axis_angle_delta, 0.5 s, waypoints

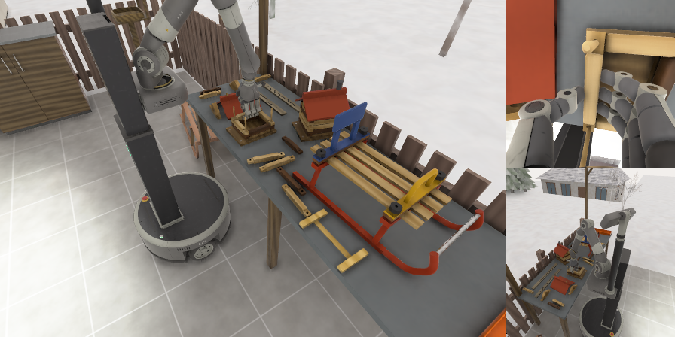R 443 -110 84, 0 13 -99, 0 -99 -13, 18, tips 0 -20 174, 30 22 178, 0 21 178, -30 21 178. Base. Camera -172 -1186 867, 37 62 -69, 85 -53 -2

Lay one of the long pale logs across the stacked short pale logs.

position: 0.0 0.1 -0.1; rotation: 0.65 0.56 0.51 0.2; gripper: 2.6; thumb: 0.0 -0.5 0.1; index: 0.0 0.3 0.0; middle: 0.0 0.3 0.0; ring: 0.0 0.3 0.0
base: 0.0 0.0 0.0
